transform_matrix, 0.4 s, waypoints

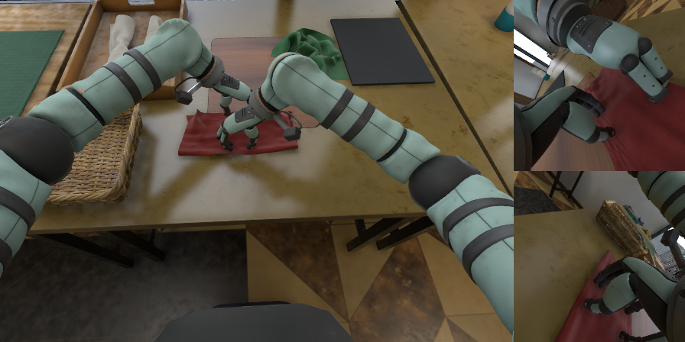R 531 12 13, 0 0 -100, 2 100 0, 30, tips 13 18 104, 17 60 105, 4 61 105. L 618 11 15, 0 -1 -100, 2 100 -1, 30, tips 13 -18 105, 18 -61 105, 3 -60 105. Base. Head -3 46. Camera 207 -4 483, 48 -4 -88, -5 -100 1
right matrix: -1.000 0.022 -0.002 0.531 0.022 1.000 0.004 0.012 0.002 0.004 -1.000 0.013; gripper: 0.030; thumb: 0.013 0.018 0.104; index: 0.017 0.060 0.105; middle: 0.004 0.061 0.105
left matrix: -1.000 0.020 0.001 0.618 0.020 1.000 -0.008 0.011 -0.001 -0.008 -1.000 0.015; gripper: 0.030; thumb: 0.013 -0.018 0.105; index: 0.018 -0.061 0.105; middle: 0.003 -0.060 0.105
base: 0.000 0.000 0.000
head: -0.052 0.801

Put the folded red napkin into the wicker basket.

right matrix: -1.000 0.022 -0.002 0.531 0.022 1.000 0.004 0.012 0.002 0.004 -1.000 0.010
left matrix: -1.000 0.028 0.004 0.617 0.028 1.000 -0.007 0.011 -0.004 -0.007 -1.000 0.010
